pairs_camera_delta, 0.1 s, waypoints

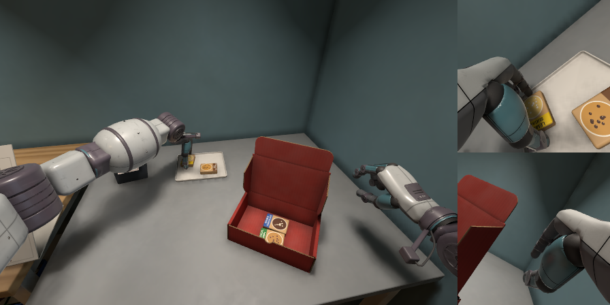R 369 88 590, -12 11 99, -12 -99 10, 15, tips 22 33 153, 23 83 155, 9 54 93. L -189 27 978, 0 83 56, 0 56 -83, 54, tips 21 -7 153, 21 -109 155, 9 -54 93. Base. Head 5 34. Camera 601, 0 -83 -56

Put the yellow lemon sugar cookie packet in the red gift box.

R: position x=+1 y=+0 z=+0 rotation rx=-0.1 ry=+0.0 rz=+0.2 grip=-1 thumb thumb_x=+0 thumb_y=+1 thumb_z=-1 index index_x=+0 index_y=+0 index_z=+0 middle middle_x=+0 middle_y=+0 middle_z=+1 | L: position x=+0 y=+5 z=+3 rotation rx=+0.1 ry=+0.0 rz=+0.0 grip=-1 thumb thumb_x=+0 thumb_y=+0 thumb_z=+0 index index_x=+0 index_y=+0 index_z=+0 middle middle_x=-1 middle_y=+0 middle_z=+0 | base forward=+0 left=+0 turn_left=+0.0 | head pan=-0.3 tilt=+0.9
